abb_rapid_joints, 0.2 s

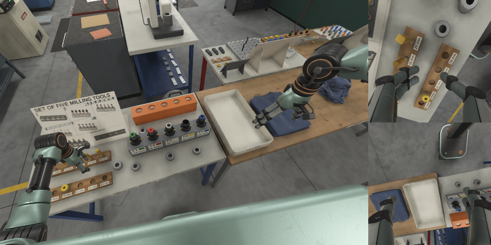R joints -17 117 123 -77 61 123, 394 -395 421, 0 0 -100, 0 100 0, 126, tips 0 -75 146, 12 74 147, -12 74 147. L joints 9 28 80 28 -90 24, 459 427 135, 0 0 -100, -88 -48 0, 41, tips 0 29 145, 12 -28 147, -12 -28 147. Torso joints 924. Base. Camera 125 -12 875, 56 -9 -82, -16 -99 0
T_ROB_R: MoveAbsJ [-17.3,116.7,122.6,-76.7,61.2,123.3], vmax, fine, tool0;
T_ROB_R: g_MoveTo 126.1;
T_ROB_R: Set_thumb [0.0,-74.9,145.6];
T_ROB_R: Set_index [11.5,73.7,146.7];
T_ROB_R: Set_middle [-11.5,73.7,146.7];
T_ROB_L: MoveAbsJ [9.0,27.9,79.6,27.7,-89.6,24.1], vmax, fine, tool0;
T_ROB_L: g_MoveTo 40.7;
T_ROB_L: Set_thumb [0.0,29.5,145.3];
T_ROB_L: Set_index [11.5,-28.2,146.5];
T_ROB_L: Set_middle [-11.5,-28.4,146.9];
Set_torso [924.1];
Set_base [0.0,0.0,0.0];

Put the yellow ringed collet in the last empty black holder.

T_ROB_R: MoveAbsJ [-17.3,116.8,122.6,-76.6,61.1,123.3], vmax, fine, tool0;
T_ROB_R: Set_index [11.5,73.6,146.8];
T_ROB_R: Set_middle [-11.5,73.6,146.8];
T_ROB_L: MoveAbsJ [5.7,34.1,75.7,34.3,-83.7,20.9], vmax, fine, tool0;
T_ROB_L: Set_thumb [0.0,29.6,145.2];
T_ROB_L: Set_index [11.5,-28.8,146.5];
T_ROB_L: Set_middle [-11.5,-28.3,147.0];
Set_base [-0.1,0.1,0.0];
